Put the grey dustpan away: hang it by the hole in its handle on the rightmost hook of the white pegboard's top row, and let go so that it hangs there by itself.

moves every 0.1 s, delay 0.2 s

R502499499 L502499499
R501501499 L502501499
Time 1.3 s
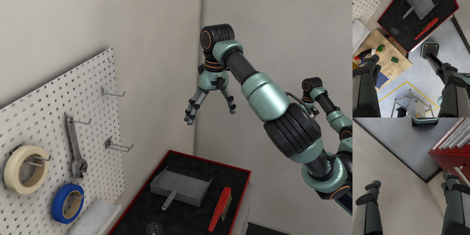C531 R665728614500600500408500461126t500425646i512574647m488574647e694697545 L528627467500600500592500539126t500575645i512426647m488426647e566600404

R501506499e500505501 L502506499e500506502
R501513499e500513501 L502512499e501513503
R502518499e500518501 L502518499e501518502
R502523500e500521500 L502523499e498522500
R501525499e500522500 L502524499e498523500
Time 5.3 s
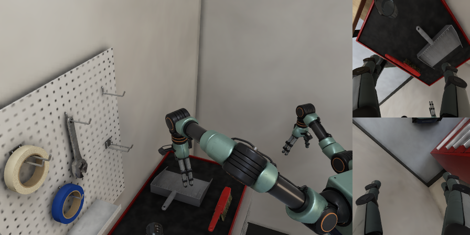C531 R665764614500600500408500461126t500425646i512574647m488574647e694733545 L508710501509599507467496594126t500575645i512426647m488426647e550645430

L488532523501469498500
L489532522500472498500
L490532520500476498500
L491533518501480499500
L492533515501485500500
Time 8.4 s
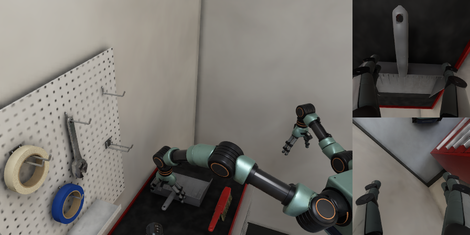C531 R665764615500600500408500461126t500425646i512574647m488574647e694733545 L494764526506599515407500538126t500575645i512426647m488426647e544671468

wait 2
Lt500494503i500503502m500503502
Lt500466510i500516506m500516506
Lt500433508i500538510m500538510
Lt500408492i500551509m500551509
Lt500412475i500549504m500549504
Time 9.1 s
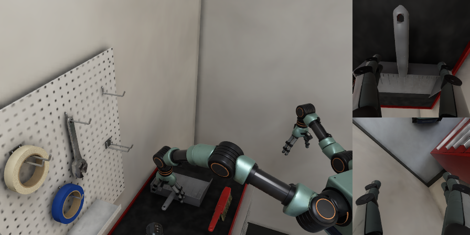C531 R665764615500600500408500461126t500425646i512574647m488574647e694733545 L494765525506599515407500537108t500559652i512433650m488433650e544672468

Li500531500m500531500
Lt500460476i500524499m500524499
Lt500460474i500530498m500530498
Lt500461474i500533498
Lt500458470i500538497m500538497
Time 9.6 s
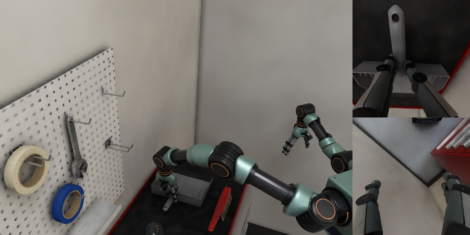C531 R665764615500600500408500461126t500425646i512574647m488574647e694733545 L494765525506599515407500537017t500492650i512458657m488458657e544672468

R501498499 L502497499t500457469i500541496m500541496
R501493499e500492501 L502492499t500452462i500544495m500545494e500496502
R502486499e500484501 L501485499i500548493m500548493e500489502
R502479499e500478501 L502478499t500451460i500551492m500551491e500483503
R502476498e499476502 L502473498i500554490m500554490e501480502
R502472498e499475502 L502470499t500449457i500557488m500557488e501478501
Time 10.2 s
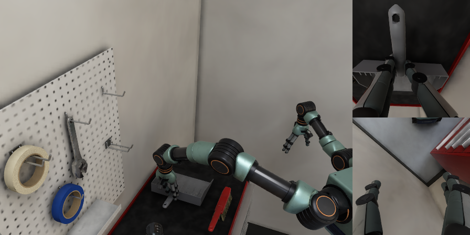C531 R665760615500600500408500461126t500425646i512574647m488574647e694730545 L493761526506599515407500537016t500492650i512460657m488460657e544668468

R502475499e499475502 L502473499501500500500t500450459i500560486m500560486e500480501
R502479499e500477501 L502477499t500448455i500562485m500563484e500482502
R502480499e500477501 L502478499i500564483m500566482e500482502
R502480499e500478501 L502478499t500447454m500566481e500483503
R502480499e500478501 L502478499t500446453i500563482e500483502
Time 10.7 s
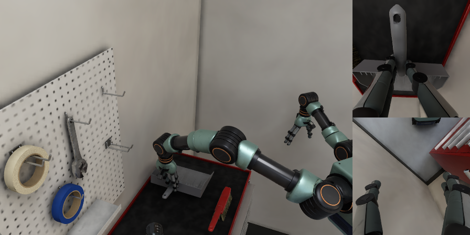C531 R665747615500600500408500461126t500425646i512574647m488574647e694718546 L494747525505599514407500537015t500494650i512462658m488462658e544656468

R502480499e499478501 L502477499t500444451i500563481e500483502
R502480499e499478501 L502478498t500444452e500483502
R502480498e499478501 L502479498t500443449e500484502
R501480498e499478501 L502479499t500443450e500484503
R501481499e499478501 L502480499e500484503
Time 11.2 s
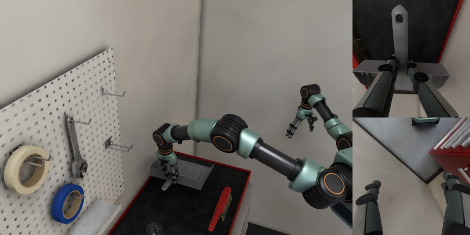C531 R665736615500600500408500461126t500425646i512574647m488574647e694707546 L494737525505599514407500537015t500496651i512464658m488464658e544645468

R502487499e500481500 L503485498e500487504
R502492499e500487500 L502490499t500443448e500493504
L502496499t500443451
Lt500443448
Lt500443450
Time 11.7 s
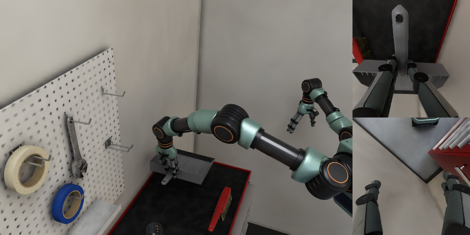C531 R665730614500600500408500461126t500425646i512574647m488574647e694698545 L494730525505599514407499537015t500496651i512464658m488464658e544636468

Lt500443449
Lt500443450
Lt500443448
L503491498t500443451
L504482498t500442448
L506470497501501500500t500443450
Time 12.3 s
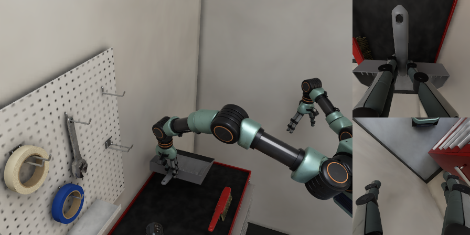C531 R665729615500600500408500461126t500425646i512574647m488574647e694698545 L493730525505599514407500537015t500496651i512465658m488464658e544636468

L507459494500502500500t500443449
L506454490500507502500t500443450
L505454486499512504500t500442448
L503458484498515505500t500443451
L502461484498516505500t500442448
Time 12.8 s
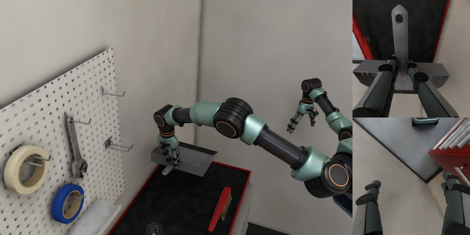C531 R665730615500600500408500461126t500425646i512574647m488574647e694698545 L495714523504599514409498542015t500496651i512465658m488464658e545626461

L502464484498516505500t500443450
L502464484498516505500t500443449
R502499499 L502464484498516505500t500443450
L502463483498516505500t500442448
L502462483498516505500t500443451
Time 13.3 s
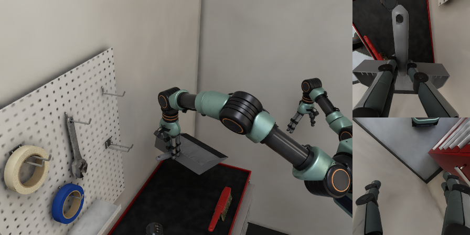C531 R665729615500600500408500461126t500425646i512574647m488574647e694698545 L495693515497600509426492567015t500496651i512465658m488464658e548616450

L502463483498516505500t500442448
L501464484498516505500t500443450
L500465485498516505500t500443449
L499464485498516505500t500443450
L499464485498516505500t500442448
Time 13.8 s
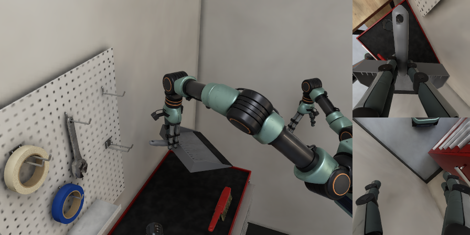C531 R665729614500600500408500461126t500425646i512574647m488574647e694698545 L494674506488599507452488587015t500496651i512465658m488464658e551609439

L498463485497516505500t500443451
L498463485497516505500t500442448
L497464486498516505500t500443450
L496464486498516505500t500443449
L495464486498516505500t500443450
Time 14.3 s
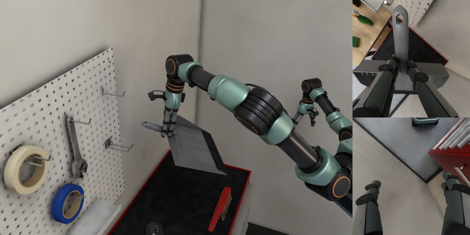C531 R665729615500600500408500461126t500425646i512574647m488574647e694698545 L492655499479598507482489598015t500496651i512465658m488464658e555605432

L495465487497515505500t500442448
L494464487497516505500t500443451
L494463487497516505500t500442448
L495465487498516505500t500443450
L496469488498514505500t500443449
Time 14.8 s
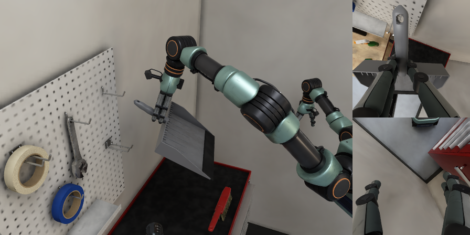C531 R665729614500600500408500461126t500425646i512574647m488574647e694698545 L488636492472595510513493599015t500496651i512465658m488464658e558601430

L496475490498511504500t500443450
L498483493498507502500t500442448
L501491496499504501500t500443451
Lt500442448
L503497499t500443450
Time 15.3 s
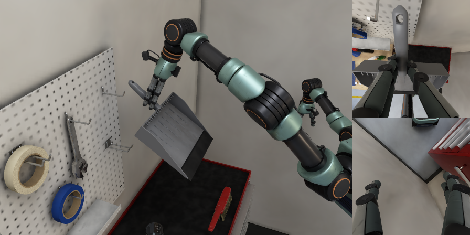C531 R665729614500600500408500461126t500425646i512574647m488574647e694698545 L484622486467593514536499593015t500496651i512465658m488464658e560600432

Lt500443449
Lt500443450
Lt500442448
Lt500443451
L502498494t500442448
L501497488t500443450
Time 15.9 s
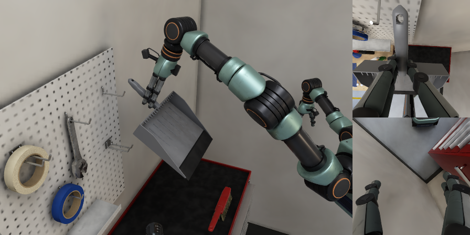C531 R665729614500600500408500461126t500425646i512574647m488574647e694698545 L484621486467593515538499593015t500496651i512465658m488464658e560600432

L500495482t500443449
L500494478t500443450
L500495479501499500500t500442448
L500497482t500443451
L500501489t500442448
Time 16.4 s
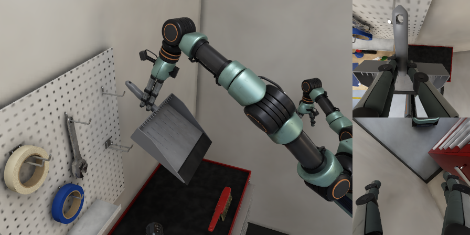C531 R665729614500600500408500461126t500425646i512574647m488574647e694698545 L482620479466593515537499593015t500496651i512465658m488464658e560600428

L499504496t500443450
L500504500t500443449
Lt500443450
L503498499t500442448
Lt500443451
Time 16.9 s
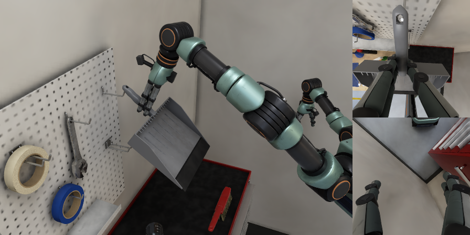C531 R665730615500600500408500461126t500425646i512574647m488574647e694698545 L481621476466593516537498593015t500496651i512465658m488464658e558602423

Lt500442448
Lt500443450
Lt500443449
Lt500443450
L502500500t500442448
L502501500t500443451
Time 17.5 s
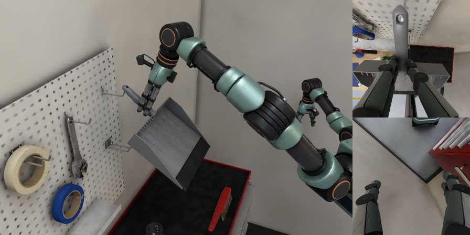C531 R665729614500600500408500461126t500425646i512574647m488574647e694698545 L481621475466593516537498593015t500496651i512465658m488464658e558602423

L501503499500501499500t500442448
L501503499t500443450
L501503499t500443449
L501502499t500443450
L501502500t500442448
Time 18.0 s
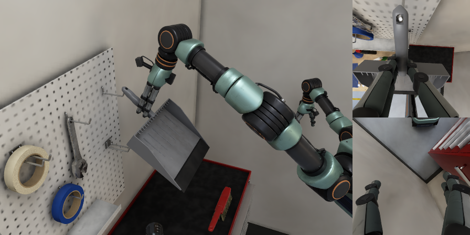C531 R665729615500600500408500461126t500425646i512574647m488574647e694698545 L480623476467593516538497593015t500496651i512465658m488464658e558603423

L501502500t500443451
L501502500t500442448
L501502499t500443450
L501502499t500443449
L501501499t500443450
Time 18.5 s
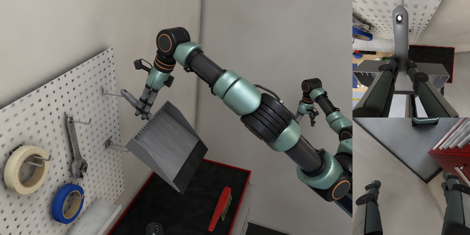C531 R665729615500600500408500461126t500425646i512574647m488574647e694698545 L479625476467593516538497593015t500496651i512465658m488464658e557604423

L501502500500500501500t500442448
L501503500501500504500t500443451
L500504500502499506500t500442448
L499505499503500507500t500443450
L498505500503500508500t500443449
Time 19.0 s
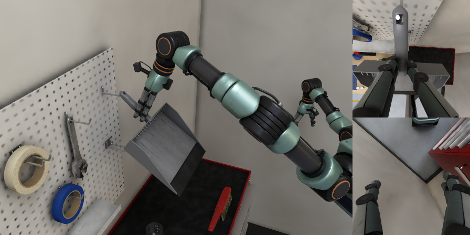C531 R665730615500600500408500461126t500425646i512574647m488574647e694698545 L478628477464592517538498593015t500496651i512465658m488464658e556605420

L498506500503500508500t500443450
L498505501503500508500t500442448
L498505501503500508500t500443451
L498505501503500508500t500442448
L497504501504500508500t500443450
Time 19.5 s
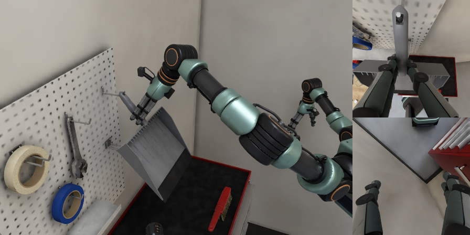C531 R665729614500600500408500461126t500425646i512574647m488574647e694698545 L475631478450584522538498593015t500496651i512465658m488464658e554611409

L497504501503500508500t500443449
L497504500503500508500t500443450
L497504500503500507500t500442448
L497504501503500508500t500443451
L498503500503500507500t500442448
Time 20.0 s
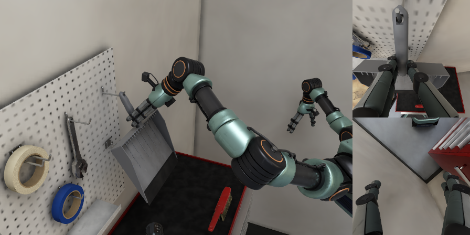C531 R665729614500600500408500461126t500425646i512574647m488574647e694698545 L472634479437572527538498593015t500496651i512465658m488464658e549623401

L499502500502500505500t500443450
L501501500501500503500t500443449
Lt500443450
Lt500442448
Lt500443451
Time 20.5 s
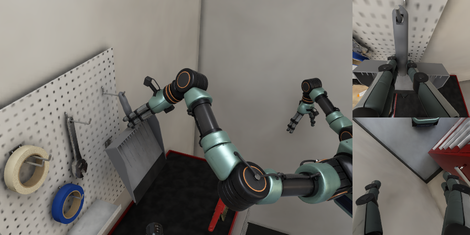C531 R665729614500600500408500461126t500425646i512574647m488574647e694698545 L470636480428563531538497592015t500496651i512465658m488464658e543638400

Lt500442448
Lt500443450
L502499498t500443449
Lt500443450
Lt500442448
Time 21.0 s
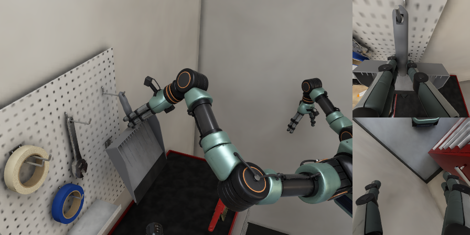C531 R665729614500600500408500461126t500425646i512574647m488574647e694698545 L470636480429563531538498592015t500497651i512465658m488464658e543638400

Lt500443451
Lt500472486i500524498m500525498
Lt500479490i500517499m500519499
Lt500509502i500498499m500500499
Lt500542505i500483497m500475495
Lt500572496i500469492m500467492
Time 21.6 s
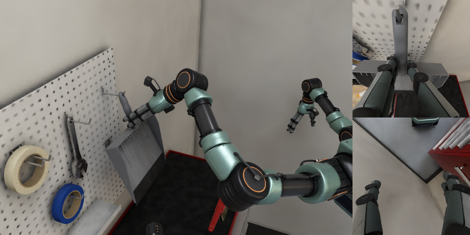C531 R665729614500600500408500461126t500425646i512574647m488574647e694698545 L470636480429563531538498592017t500497651i512463658m488463658e543638400

Li500464490m500466490
Lt500539492i500475491
Lt500520492m500489494
hold
Lt500506497m500497499
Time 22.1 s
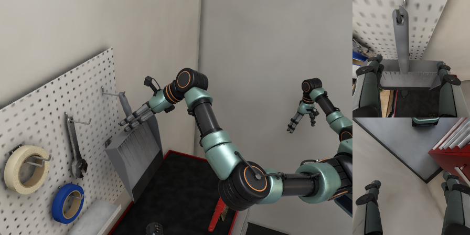C531 R665729614500600500408500461126t500425646i512574647m488574647e694698545 L470635480429563531538498592121t500568649i512429648m488430649e543638400

L507495497499500499500
L513489494499500498500
L520483492499500496500
L524480491498500495500
L525478491497500494500
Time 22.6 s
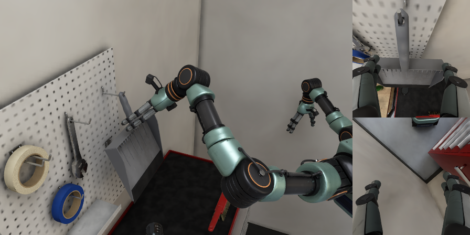C531 R665729615500600500408500461126t500425646i512574647m488574647e694698545 L473633479430565530538498592126t500575645i512426647m488426647e545634399

L525478493497500494500
L527477496497500492500
L529476500497500491500
L525480502497501492500
L519485501498501494500
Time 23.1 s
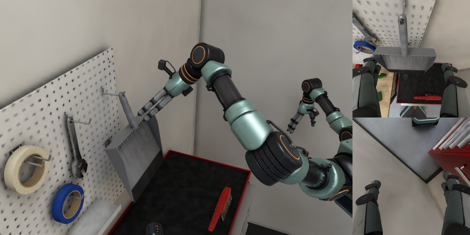C531 R665729614500600500408500461126t500425646i512574647m488574647e694698545 L487622476439575526537498593126t500575645i512426647m488426647e557615398

L510492500
hold
hold
hold
hold
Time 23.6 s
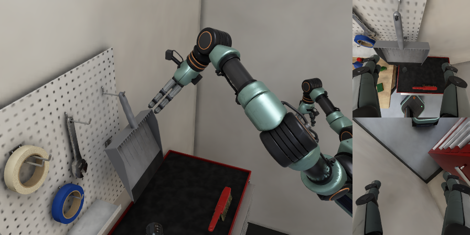C531 R665729615500600500408500461126t500425646i512574647m488574647e694698545 L493617477445580524538498592126t500575645i512426647m488426647e564605402

hold
L504498499
hold
hold
hold
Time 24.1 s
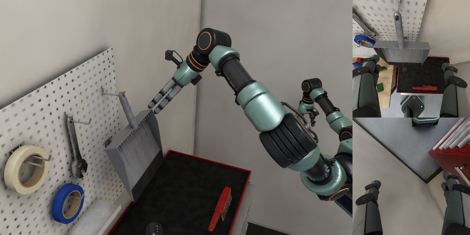C531 R665730615500600500408500461126t500425646i512574647m488574647e694698545 L493617476445580525538498592126t500575645i512426647m488426647e564605401

hold
hold
hold
hold
hold
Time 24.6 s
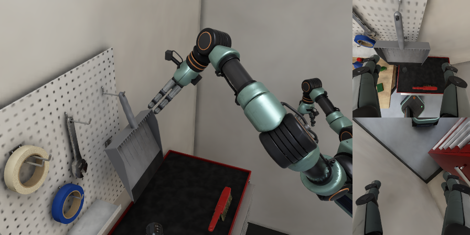C531 R665729614500600500408500461126t500425646i512574647m488574647e694698545 L493617476445580525538498592126t500575645i512426647m488426647e564605401

hold
hold
